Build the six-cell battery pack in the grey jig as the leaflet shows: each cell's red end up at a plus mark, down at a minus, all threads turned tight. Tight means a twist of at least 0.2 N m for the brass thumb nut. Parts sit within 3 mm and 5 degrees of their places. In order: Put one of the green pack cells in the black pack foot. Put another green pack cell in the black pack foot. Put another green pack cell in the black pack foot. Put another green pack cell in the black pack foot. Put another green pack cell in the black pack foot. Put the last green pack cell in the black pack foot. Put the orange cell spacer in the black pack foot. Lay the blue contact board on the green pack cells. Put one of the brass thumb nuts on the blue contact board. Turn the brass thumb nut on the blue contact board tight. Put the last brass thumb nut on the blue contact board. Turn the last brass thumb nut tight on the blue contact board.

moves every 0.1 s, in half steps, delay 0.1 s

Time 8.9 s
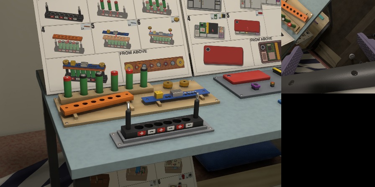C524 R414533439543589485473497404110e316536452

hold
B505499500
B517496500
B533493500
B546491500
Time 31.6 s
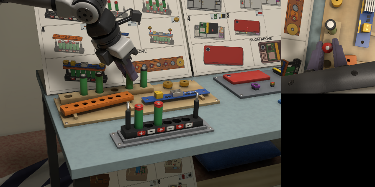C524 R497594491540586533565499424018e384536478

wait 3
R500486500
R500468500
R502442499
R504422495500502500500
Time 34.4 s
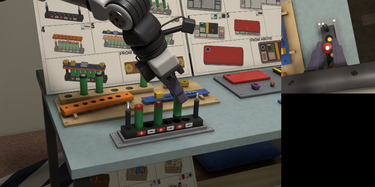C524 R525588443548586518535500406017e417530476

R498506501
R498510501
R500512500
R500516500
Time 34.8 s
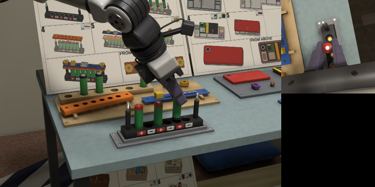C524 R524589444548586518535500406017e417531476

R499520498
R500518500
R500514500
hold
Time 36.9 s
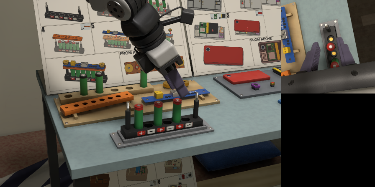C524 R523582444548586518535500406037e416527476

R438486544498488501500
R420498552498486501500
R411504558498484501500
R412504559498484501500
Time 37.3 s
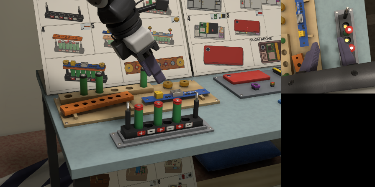C524 R509579454546586522544500410037e402525477

R412504559498484501500
R410504560498484501500
R410504560499484503500
R409504559499484503500
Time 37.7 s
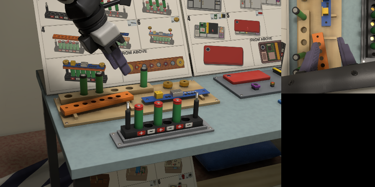C524 R490580467543586526554499416037e380526476

R414504556498484501500
R422504553498486501500
R442504539501490502500
R461504524501492502500
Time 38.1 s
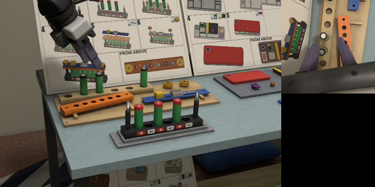C524 R472581478539587530563499422037e361528470

R481502512
hold
hold
hold
R500520500
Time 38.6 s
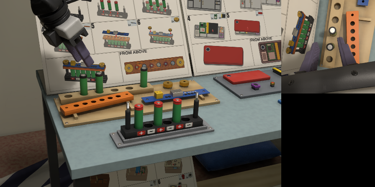C524 R469581480538587531565499424037e356528468

R500540500
R500554500
R500556500
R500542500
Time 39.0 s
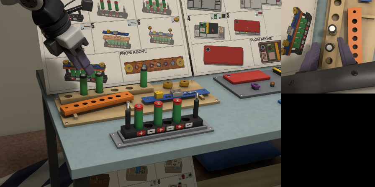C524 R469588481538587532565499424037e356532469

R499524498
R499510498
hold
hold
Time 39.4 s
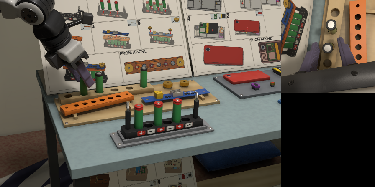C524 R469594480538587532565499424037e357535469

R500500500501500502463
hold
hold
hold
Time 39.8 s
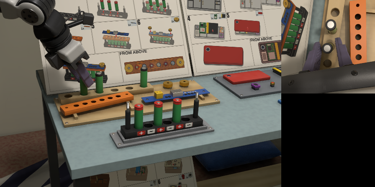C524 R469594480537587532565500424022e357535470

hold
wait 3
R500486500
R501466502
R502438499
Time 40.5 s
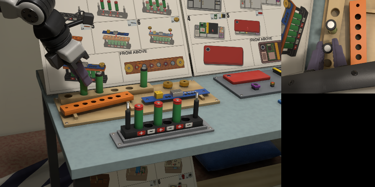C524 R469593480537587532565500424017e357534470

R506418494
R522418479500506500500
R540432461500510500500
R557456444500514500500
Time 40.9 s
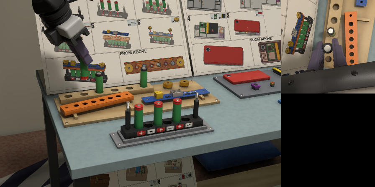C524 R471578478538587531564500423017e358526469

R569480429500518500500
R575494420500518500500
R577498419499518498500
R575500420499520498500
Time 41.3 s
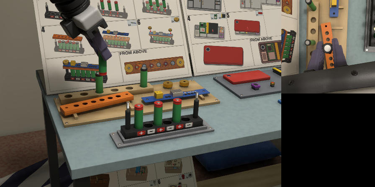C524 R484572464541587527554500416017e373521473

R574500421500520500500
R572500422500518500500
R569504426500516500500
R554520443500514500500
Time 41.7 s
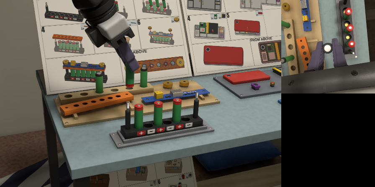C524 R500572447544587521542500409017e393519476

R537536461499510498500
R518554479
R505562492500502500500
R499552498
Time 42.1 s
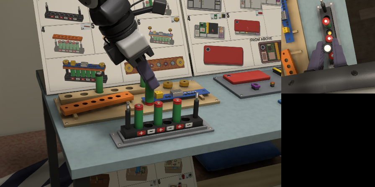C524 R509579438546587517535500406017e406522476

R498532501
R498516501
hold
hold
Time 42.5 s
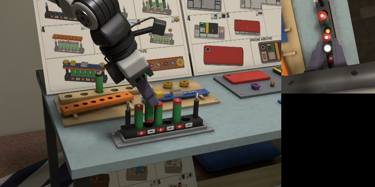C524 R509587438546587517535500406017e407526477

hold
R498502501
R498506501
R498510501
R500512500
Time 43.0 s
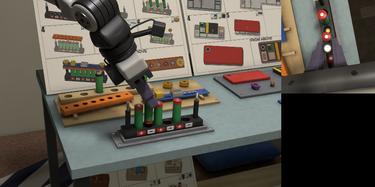C524 R509588438546587517535500406017e407526477

R500516500
R500518500e501504502
R500518500e501504502
R500514500e501504502
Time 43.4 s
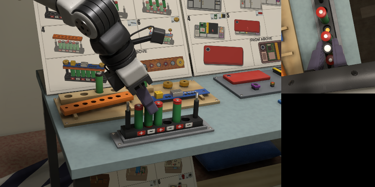C524 R509592438546587517535500406017e407527477

Re500500500
R500502500
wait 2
R500500500500500500517
hold
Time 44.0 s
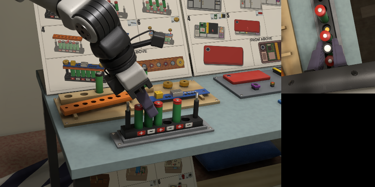C524 R509593438546587517535500406017e407528477

hold
hold
hold
hold
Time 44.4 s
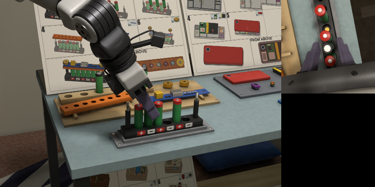C524 R509593438546587517535500406034e407528477

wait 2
R500486500
R500468500500500500503
R498446501
R497434507
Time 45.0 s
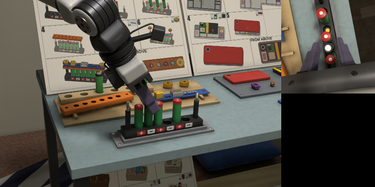C524 R509589438546587517535500406034e407526477

R488444522500496500500
R473466540500490500500
R459488563500486500500
R448500579499482498500
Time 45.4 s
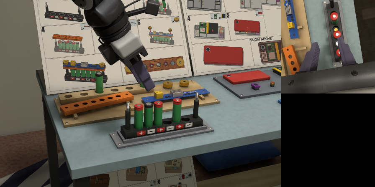C524 R505579444545587519539500408037e401521476

R442504588499480498500
R438504590500480500500
R438506590503480501500
R440506589502480499500
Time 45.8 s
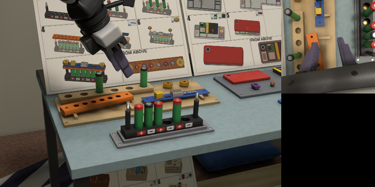C524 R492579463543587525552499415037e383523475

R443504587500482500500
R446504580500482500500
R460504560500486500500
R474502537500492500500
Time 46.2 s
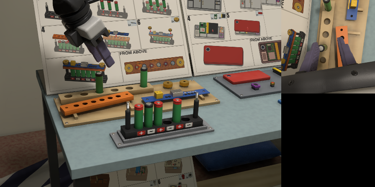C524 R480581481539587531563499422037e369525472

R489500516
R496500505
hold
hold
R502512499
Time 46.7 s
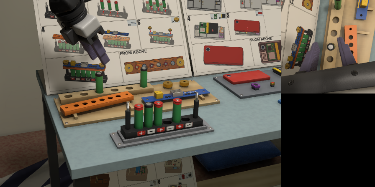C524 R478581484539587532565499424037e365526471

R502524499
R500542500
R500552500503498501500
R500548500
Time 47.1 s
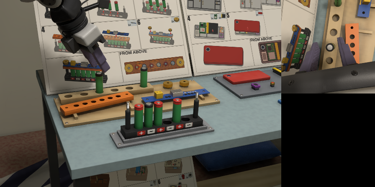C524 R478587484538587532565499424037e365528472

R500536500500500500500
R499522498
R499514498
hold
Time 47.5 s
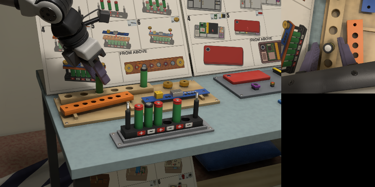C524 R478594484538586533565500424037e366532473

hold
R501498502500500500463
hold
R500500500
hold
